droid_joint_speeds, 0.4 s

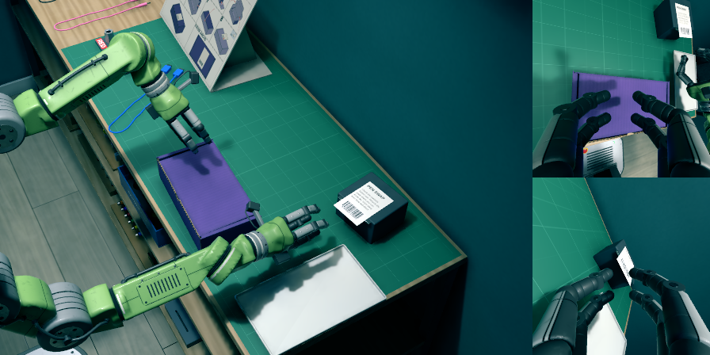R joints 5 6 15 74 37 -25 -3, 742 -212 893, 97 10 -23, 25 -36 90, 22, tips 19 -19 146, 18 19 147, -18 19 147, -18 -19 147. L joints -2 -9 85 34 56 -107 130, 612 84 954, 34 -39 -86, -6 -92 39, 30, tips 18 23 147, 18 -23 146, -18 -23 146, -18 23 146. Torso joints 685. Base. Camera 183 -953 2033, 35 58 -73, 86 -51 0

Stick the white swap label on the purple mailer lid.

[0.07, 0.54, -0.72, -0.11, 1.78, 0.24, -2.52, 0.82, 0.000, 0.000, 0.000, 0.000, 0.000, 0.000, 0.000, 0.000, 0.000, 0.000, 0.000, 0.000, 0.04, -0.05, 0.04, 0.06, 0.09, -0.11, 0.03, 0.76, 0.000, 0.000, 0.000, 0.000, 0.000, 0.000, 0.000, 0.000, 0.000, 0.000, 0.000, 0.000, -0.007, 0.000, 0.000, 0.000]
